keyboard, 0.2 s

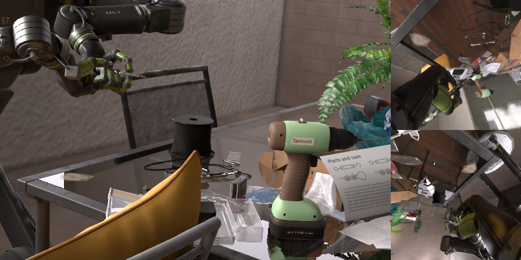R -177 229 1377, 67 -8 74, -25 91 32, 13, tips 15 27 124, 15 67 126, 7 44 74, -10 40 66, -22 39 60. L -126 240 1438, 81 -3 -58, 5 -99 12, 0, tips 19 -36 107, 19 -53 108, 6 -45 62, -10 -43 56, -22 -41 51. Camera 481, 2 24 97, 100 -7 0

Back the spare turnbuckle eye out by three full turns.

R> x1
